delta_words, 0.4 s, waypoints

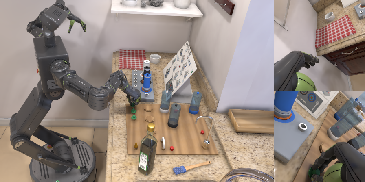R 42 982 1286, 0 100 1, 100 0 4, 7, tips 15 33 124, 24 55 126, 6 56 125, -10 40 66, -21 39 59. L -402 771 1866, 1 100 0, -92 0 -40, 96, tips 15 12 123, 21 -106 124, 4 -106 125, -13 -107 122, -28 -104 102. Base. Camera 1022, 4 57 82, 100 -7 0

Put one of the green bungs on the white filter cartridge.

R up 2 tipaway 0 close 7t502514495i498492497m499493497r500500496l501501496 L near 1 tipaway 0 B501499500
